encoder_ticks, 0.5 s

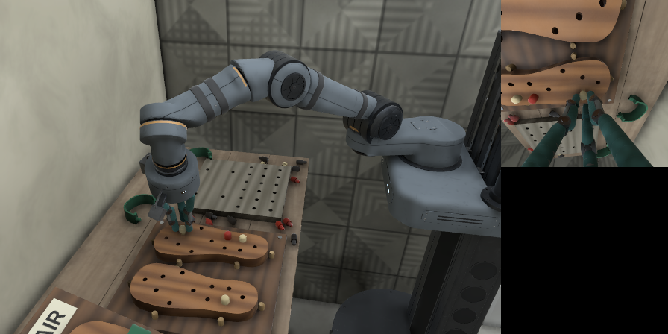R joints -14 -24 55 54 -43 94 64, 615 257 51, 6 -27 -96, 77 62 -12, 19. Torso joints 695. Camera 339 926 648, 15 -83 -54, -98 -17 0
1894,1770,2669,2665,1560,3113,2776,19,695

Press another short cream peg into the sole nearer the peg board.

1898,1768,2690,2665,1575,3089,2788,11,695
